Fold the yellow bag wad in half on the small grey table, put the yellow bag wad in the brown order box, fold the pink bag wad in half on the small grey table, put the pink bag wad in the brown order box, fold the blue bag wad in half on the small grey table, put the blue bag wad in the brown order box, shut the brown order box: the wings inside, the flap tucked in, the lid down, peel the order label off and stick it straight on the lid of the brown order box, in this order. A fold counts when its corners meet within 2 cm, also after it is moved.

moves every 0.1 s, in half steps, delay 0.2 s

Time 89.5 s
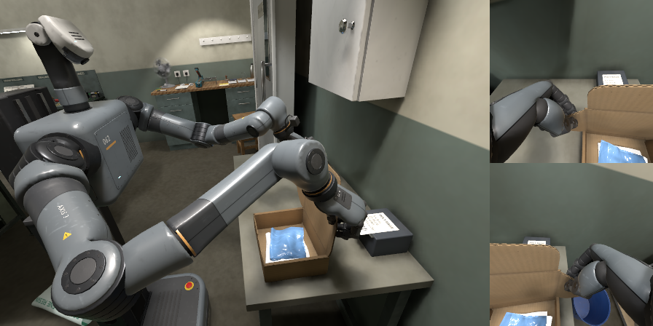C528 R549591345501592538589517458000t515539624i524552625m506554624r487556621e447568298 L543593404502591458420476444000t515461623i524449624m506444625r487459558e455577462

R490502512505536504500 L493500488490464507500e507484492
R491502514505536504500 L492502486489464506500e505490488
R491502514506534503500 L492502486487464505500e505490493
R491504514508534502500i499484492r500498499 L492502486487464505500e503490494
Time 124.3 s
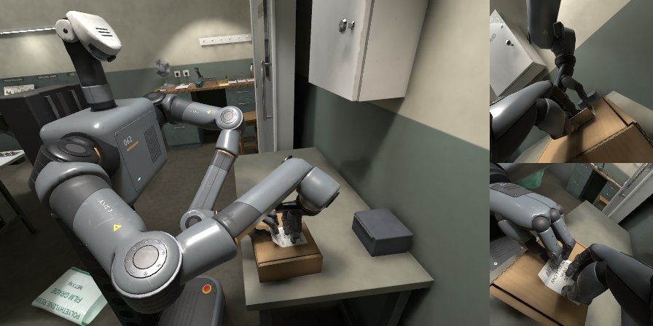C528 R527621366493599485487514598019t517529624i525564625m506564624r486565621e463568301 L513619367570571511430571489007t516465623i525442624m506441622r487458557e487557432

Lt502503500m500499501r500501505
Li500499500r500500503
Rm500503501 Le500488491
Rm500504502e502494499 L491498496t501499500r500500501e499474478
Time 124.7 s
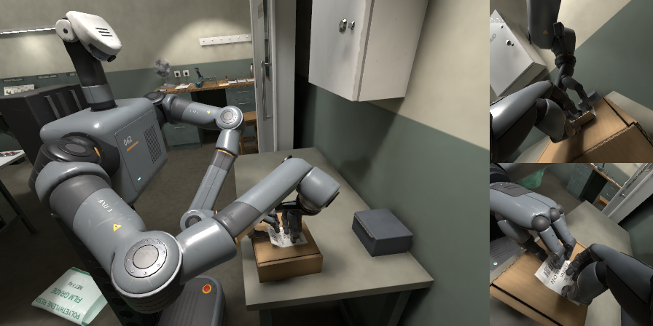C528 R527621366493599485487514598020t517529624i525566625m506563624r486565621e463568301 L513619368570571511430571489016t516471623i525438624m506438624r487460565e487557432

L484498495e494462467
Ri500500501m500505502 L479496495t501498500e492466468
L478494496t500497500e492470477
Rm500505502 L478494498e490474473
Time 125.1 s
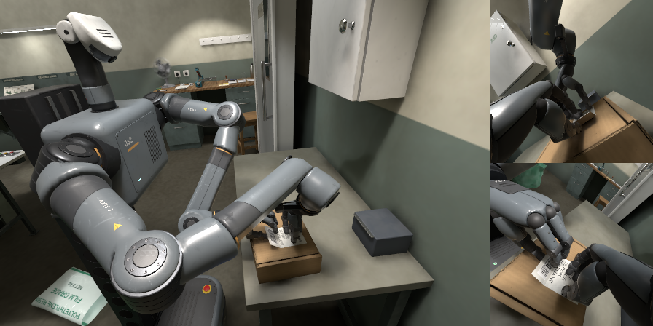C528 R528621366493599485487514598020t517529624i525567624m506563624r486565621e464567301 L511619367570570511430571489017t517471624i525438624m506438624r487460566e486552428

Rm500505502 L478498498t500497500e491478480
Ri500500499 Le494490485
Lt500497499
Lt500497499
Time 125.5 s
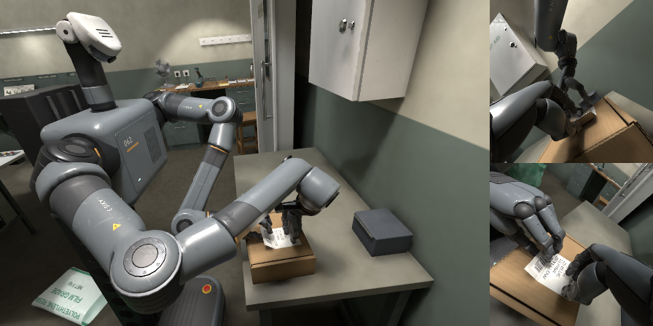C528 R527621366493599485488514598020t517529624i525566625m506564624r486565621e463567301 L508618367570570511430571489016t517470624i525438624m506438624r487460566e484546423

Ri500499500
L497498499t499500499i500497500m500497500
L490496498t499502499e496490493
Rm500505502 L483496498e491480480
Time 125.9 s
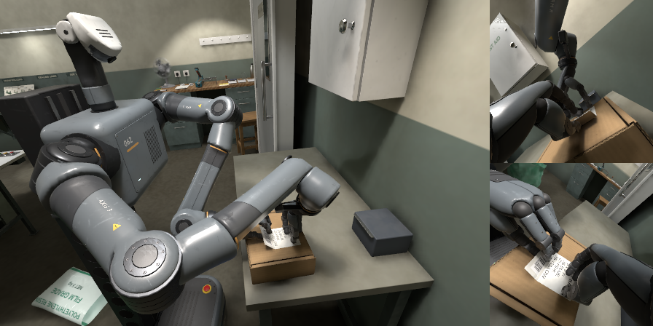C528 R527621366493599485488514598020t517529624i525565624m506565624r486565621e463567301 L507618367570570511430571489014t517468624i525438624m506438625r487460566e484546422

L480498497t500502500e490478476
L483500498t500502501e490484481
L491498500
hold
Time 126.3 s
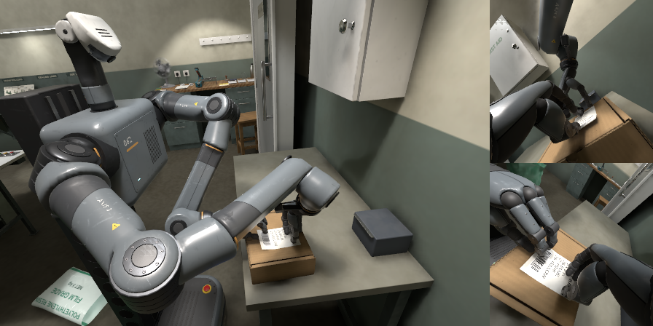C528 R528621366494599485488514598020t517529624i525565624m506565624r486565621e463567301 L503617366570571510430571489019t517470623i525435624m506435625r487460566e482543419

Rm500505502
hold
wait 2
L502502499
L503502501
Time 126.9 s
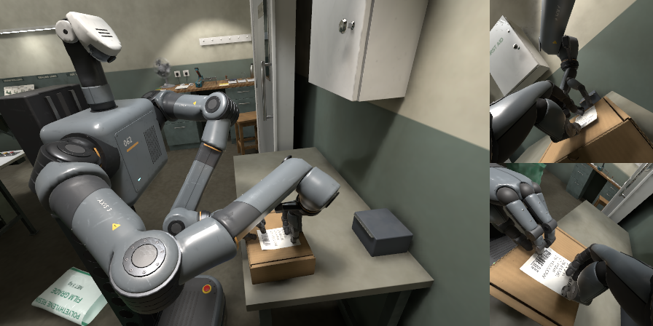C528 R528621366494599485488514598020t517529624i525565624m506565624r486565621e463567301 L503617366570571511430571489020t516472624i525435624m506435625r487460566e482542417

hold
hold
hold
L498482508e502476504
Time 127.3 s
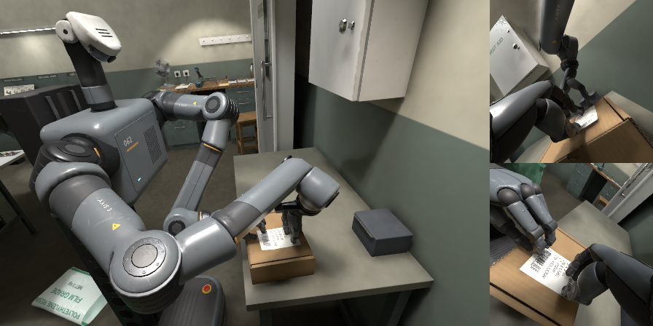C528 R528621366494599485488514598020t517529624i525565624m506565624r486565621e463567301 L503617366570571511430571489020t516472624i525435624m506435625r487460566e482542418

R499504498 L496464518501502502500t500502500i500498500m500497500e504454512
R497490499 L500462538500504504500t500508500i501492500m500492500e513446534
R492476498 L507466560500508509500t500513500i501487500m500486500e519442558
R475476495m500500501 L516474577500512513500t500513500i501487500m500488500e518434576
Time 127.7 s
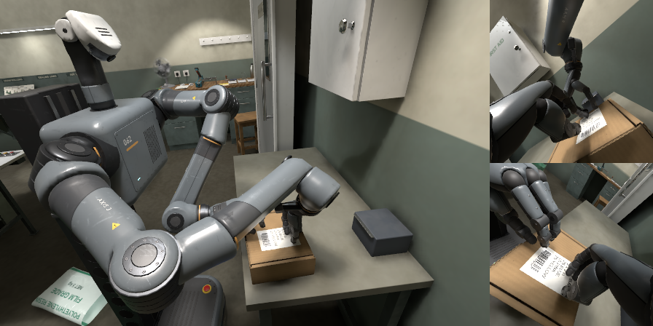C528 R527621366494599485488514598020t517529624i525565624m506566625r486565621e463567301 L502612369569571510429570490022t516473624i525434624m506434625r487460566e482537419

R458486493m500496499 L519484587500514516500m500492500e513432588
R450494491m500496498 L520486592500514516500
R448498487m500497498 L520486592500514518500e506454626
R448502487 L522488592500514518500e500478657
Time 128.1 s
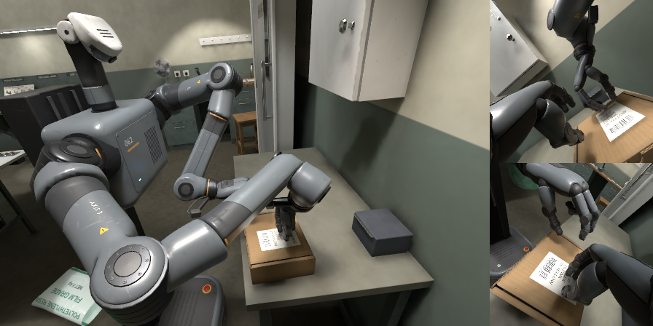C528 R521617364494599485488514598021t517529624i525565624m506567626r486565621e460566296 L505608386562578503422562497049t516486624i527420624m506421625r487460566e486523435

R452502491 L520490589500514516500e485492662
R469502496 L512494561501510511500e481498617
R487502498 L507494530501504506500e485500560
R495506496501502502500 L504498512500502504500e490510541
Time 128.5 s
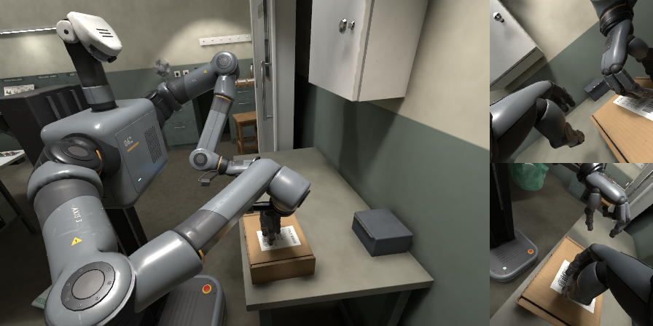C528 R510617362494599485488514598020t517529624i525565624m506565624r486565621e452565289 L509606405551586498414551506050t516487624i527420624m506420625r487460566e485516466

L501502502498504505500e494548565
R498504501 L502500508e488584592
R497502504 L506496520498502501500e474602600
R496502502 L499498512497504504500e462620595
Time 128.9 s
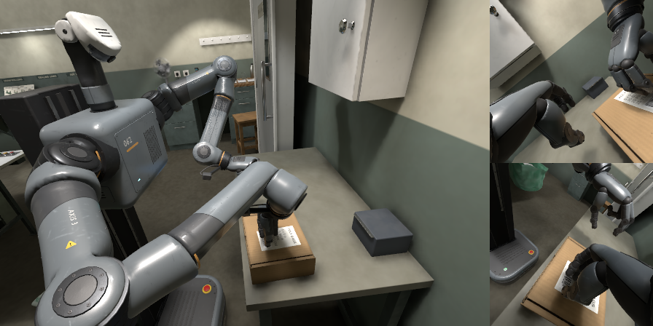C528 R509618361493599486489514598020t517529624i525565624m506565624r486565621e451565288 L509605407547588496412547509050t516487624i527420624m506420625r487460566e482521480

R496502497 L501498511e448630585
R496504497 L510496522502500499500e434628576
R497504499 L508498523502502499500e432612555
R496504500 L504498520e433596540
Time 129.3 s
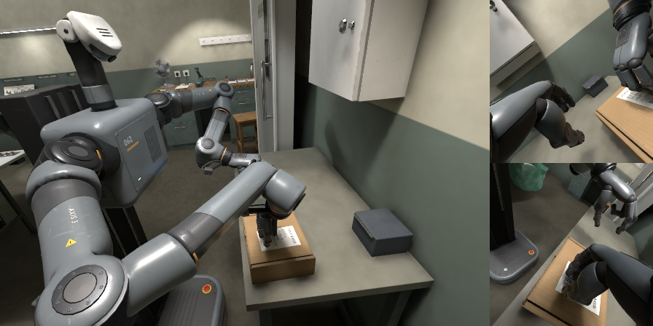C528 R508619361493599485488514598020t517529624i525565624m506565624r486565621e451565288 L510605411545589495412546510050t516487624i527420624m506420625r487460566e474546501

R496506500 L505498522499502503500e426596531
R497512499 L507498526500502504500e408608524
R499516498 L507498530500504504500e396614510
R500512500 L507498530e416586500
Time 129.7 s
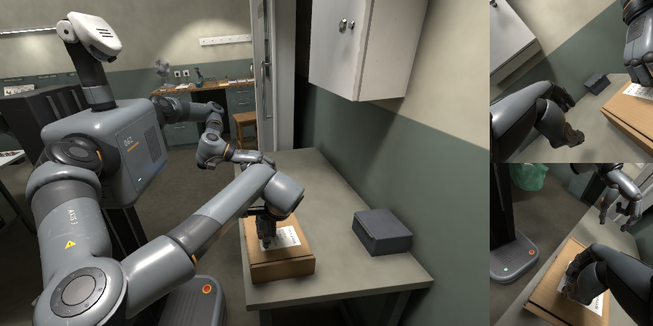C528 R508620362493599485488514598020t517529624i525565624m506565624r486565621e450565287 L511604415544590495411544512050t516487624i527420624m506420625r487460566e459568511

L505500518e458540498
R506504499m500501501
R516504500i500501501
R526504502
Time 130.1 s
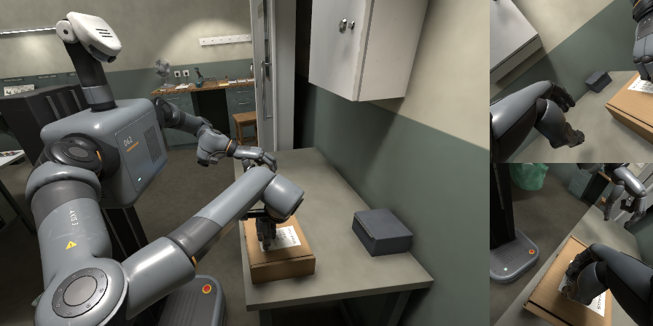C528 R508622362493599485488514598019t517529624i525564624m506564624r486565621e450566288 L512603420542591494410542514050t516487624i527420624m506420625r487460566e443586512

R529504503i500502501
R529504503i500502500m500502501
R529504503
R522504502m500503502
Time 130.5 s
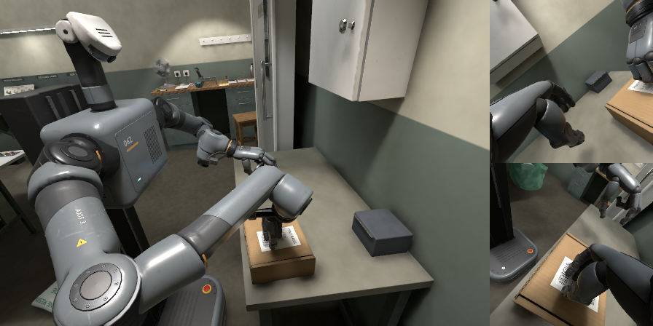C528 R513622362493599486488514598019t517529624i525564625m506564624r486565621e453567290 L512604420542590494411543513050t516487624i527420624m506420625r487460566e443586512

hold
R504504500m500504502 L500500500
R502504499i500499500
Rm500505502
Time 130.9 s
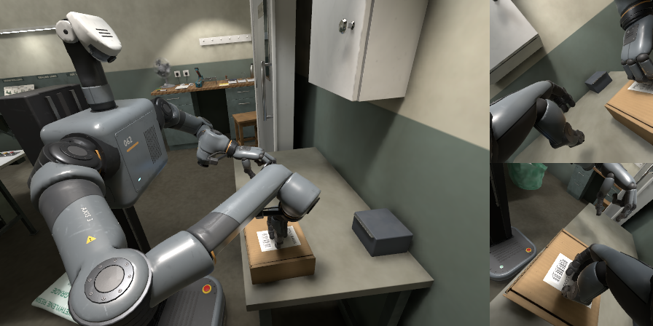C528 R516622363493599486488514598020t517529624i525566625m506563624r486565621e456567293 L512604420542590494411543513050t516487624i527420624m506420625r487460566e443586512

R502504499e497514504
Rm500505502e493542513
R503504501m500505502e489564522
Rm500505502e486572530
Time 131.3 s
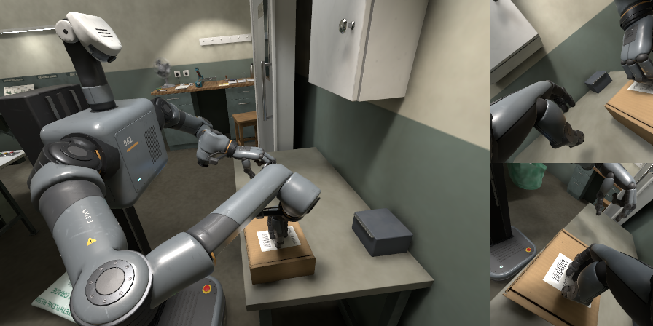C528 R516622362493599485488514598020t517529624i525565625m506564624r486565621e455568293 L512604420542590494411543513050t516487624i527420624m506420625r487460566e443586512

Rm500506502e485570535
R500502500e486568542
R501502502e487568548
R500500500m500505502e488560550
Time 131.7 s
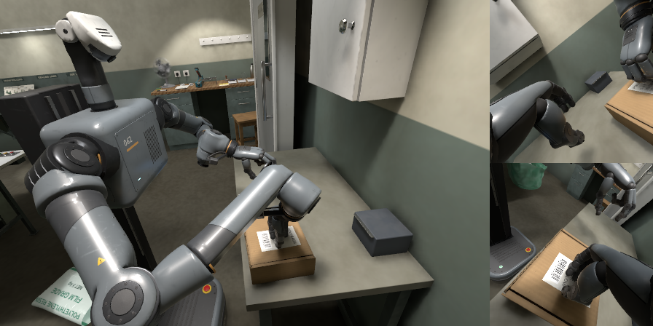C528 R517622362493599486489513598020t517529624i525565625m506564624r486565621e453583299 L512604420542590494411543513050t516487624i527420624m506420625r487460566e442585512

R490486498499498498500e491528521
R475470500498498496500
R445472500500500491500m500498500
R413486503502498483500m500496499
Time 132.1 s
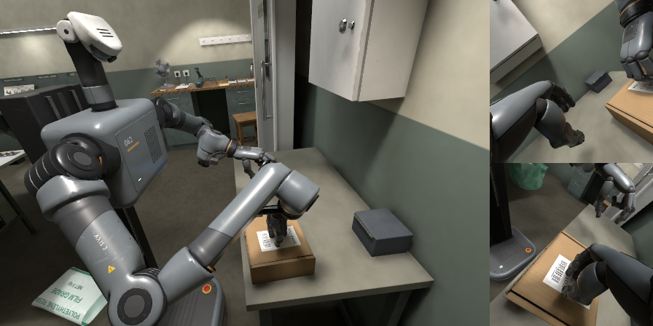C528 R515620362494599485488514598022t517529624i525565625m506569626r486565621e450594307 L512604420542591494410543513050t516487624i527420624m506420625r487460566e442586512

R395498504502496478500m500496498
R394502502503496480500
R418504503503498485500
R447506503502498490500
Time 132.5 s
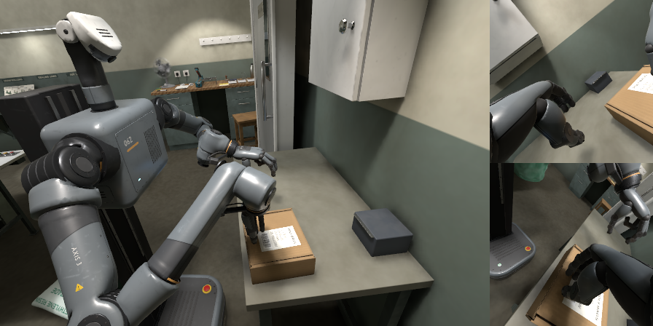C528 R497617363508599486488514598020t517529624i525565625m506566625r486565621e436597299 L512604420542590494411543513050t516487624i527420624m506420625r487460566e442586512

R462508502501498493500e453514498
R466510505502498492500e448544535
R466516505501498493500e437576581
R478540501501500497500e441552559
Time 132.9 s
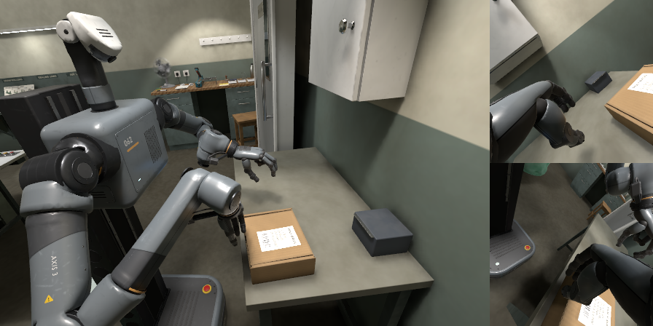C528 R485618363516598488488514598020t517529624i525565625m506565624r486565621e420600295 L512604420542591494410543513050t516487624i527420624m506420625r487460566e443586512

R491562500e455514517
R502566499e471502502
R509552500
R519528501
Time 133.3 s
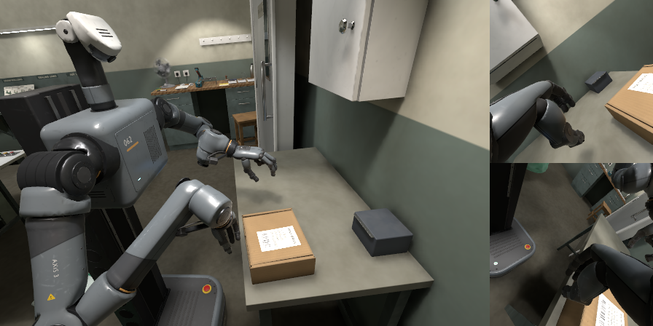C528 R481628364518598489488513598020t517529624i525565625m506565624r486565621e408610305 L512604420542590494411543513050t516487624i527420624m506420625r487460566e442586512

R527508504499500498500
R531502506
R531502504
R531502504
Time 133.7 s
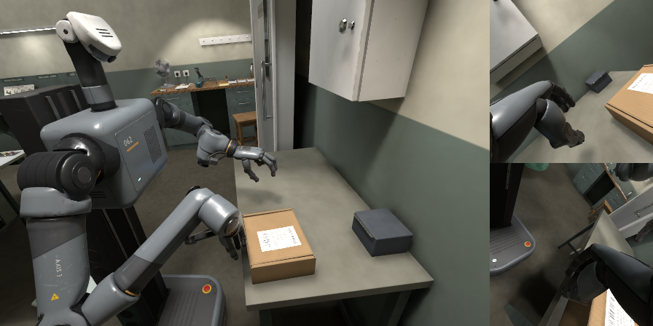C528 R486634364519598488488514598020t517529624i525565625m506565624r486565621e409610306 L512604420542590494411543513050t516487624i527420624m506420625r487460566e442586512

R530500505
R529500503
R526502502
R514500501
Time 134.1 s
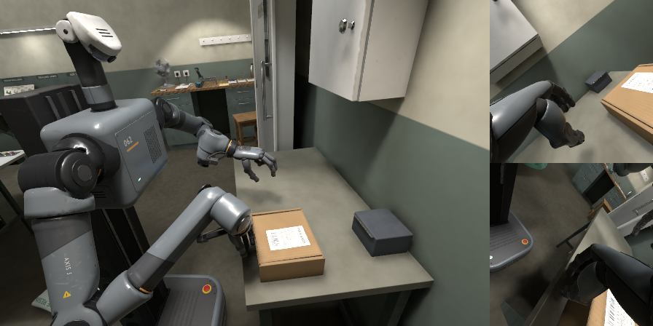C528 R492634365519598489488514598020t517529624i525565625m506565624r486565621e415610307 L512604420542590494411543513050t516487624i527420624m506420625r487460566e442586512

R505500502
R500500500
Rr500500501
R497498499
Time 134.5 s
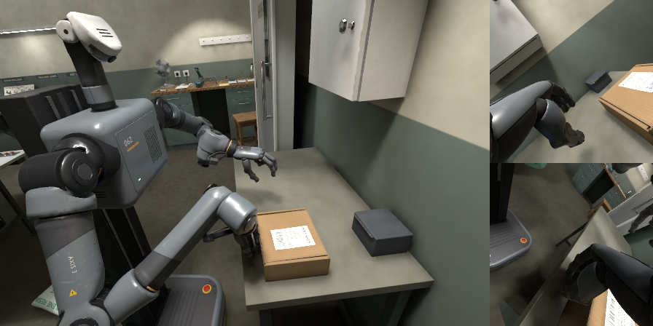C528 R495634365519598489488514598020t517529624i525565625m506565624r486565621e419610308 L512604420542590494411543513050t516487624i527420624m506420625r487460566e442586512

R487486498
R478470493r500500499
R484446488r500500499e503498496
R496428480501502502500e520494499
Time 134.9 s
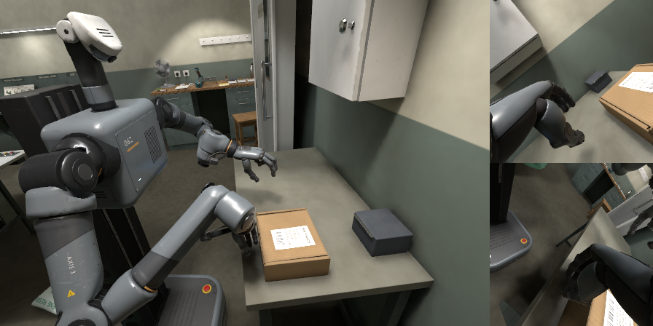C528 R493632365519598489489514598020t517529624i525565625m506565624r486565622e418610307 L512604420542590494411543513050t516487624i527420624m506420625r487460566e442586512

R514426467506506503500e529488491
R529432453512510505500t500497500i500503500m500502500r500503500e530474471
R540448443516516509500t500492500i501508500m500508500r499508500e523468463
R545462440522520511500t500486500i501513500m500513500r499513500e514466463
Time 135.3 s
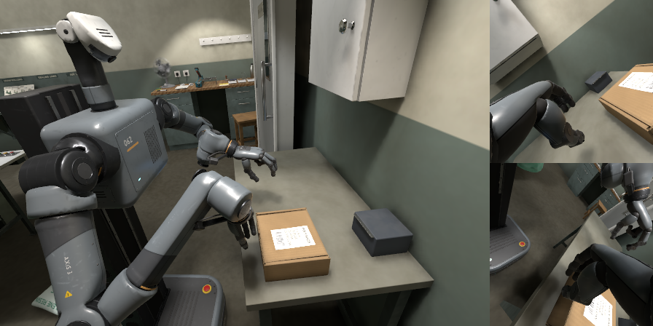C528 R494617359518598491492510599020t517529624i525565625m506565624r486565621e420609306 L512604420542590494411543513050t516487624i527420624m506420625r487460566e442586512

R547466439522522511500t500487500i501512500m500512500r499511500e514474475
R548466438521522509500m500508500r499508500
R548468441521522509500
R544470442521520509500t500499500
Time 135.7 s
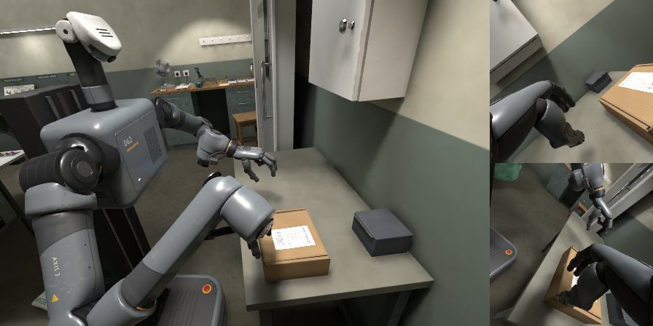C528 R503608346510599505506494600046t517516624i526578625m506578624r485578621e425602298 L512604420542590494411543513050t516487624i527420624m506420625r487460566e442586512

R537476451517516507500
R526484464512512505500
R513492482505506502500
R504496495
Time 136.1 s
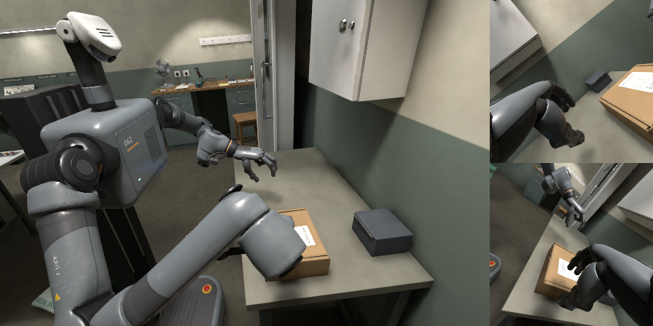C528 R512602335505598519521480596050t517513624i527580625m506580624r484580621e429600298 L512604420542590494411543513050t516487624i527420624m506420625r487460566e442586512

hold
hold
hold
hold
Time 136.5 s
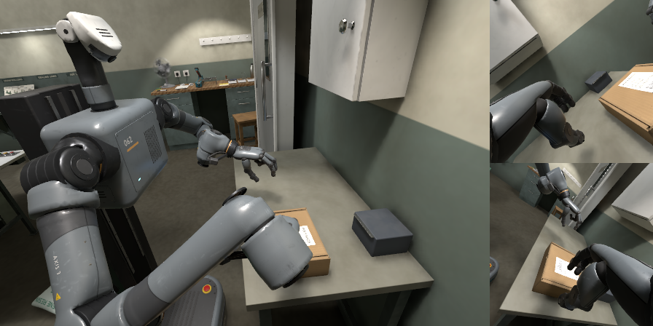C528 R513601334505598520522479595050t517513624i527580625m506580624r484580621e430599298 L512604420542590494411543513050t516487624i527420624m506420625r487460566e442586512

hold
hold
hold
hold
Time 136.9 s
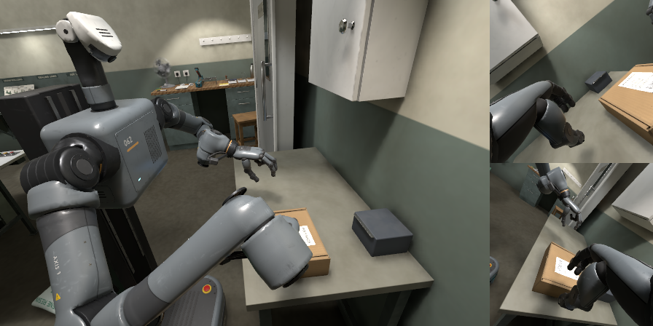C528 R513601334505598520522479595050t517513624i527580625m506580624r484580621e430599298 L512604420542590494411543513050t516487624i527420624m506420625r487460566e442586512

hold
hold
hold
hold
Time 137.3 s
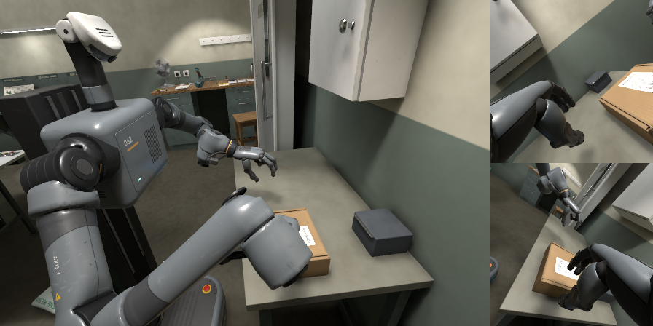C528 R513601334505598520522479595050t517513624i527580625m506580624r484580621e430599298 L512604420542590494411543513050t516487624i527420624m506420625r487460566e442586512

done
